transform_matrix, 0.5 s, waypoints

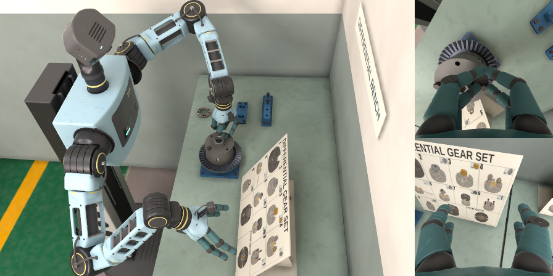R 468 -340 260, 69 19 -70, 27 -96 0, 112, tips 18 -66 131, 19 65 131, -19 65 132, -19 -66 131. L 412 136 139, 0 0 -100, 72 70 0, 0, tips 18 8 129, 19 -5 128, -19 -13 131, -19 12 131. Base. Camera 576 -836 1223, -16 64 -75, 99 14 -8
right matrix: 0.676 0.265 0.687 0.468 0.186 -0.964 0.189 -0.340 0.712 0.000 -0.702 0.260; gripper: 0.112; thumb: 0.018 -0.066 0.131; index: 0.019 0.065 0.131; middle: -0.019 0.065 0.132; ring: -0.019 -0.066 0.131
left matrix: -0.696 0.718 -0.003 0.412 0.718 0.696 -0.002 0.136 0.001 -0.003 -1.000 0.139; gripper: 0.000; thumb: 0.018 0.008 0.129; index: 0.019 -0.005 0.128; middle: -0.019 -0.013 0.131; ring: -0.019 0.012 0.131
base: 0.000 0.000 0.000

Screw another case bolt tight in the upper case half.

right matrix: 0.677 0.265 0.687 0.469 0.187 -0.964 0.188 -0.340 0.712 0.001 -0.702 0.260; gripper: 0.111
left matrix: 0.557 0.830 -0.006 0.436 0.830 -0.557 0.003 0.139 -0.001 -0.007 -1.000 0.137; thumb: 0.018 0.006 0.129; index: 0.019 -0.003 0.127; middle: -0.019 -0.003 0.127; ring: -0.019 0.003 0.127
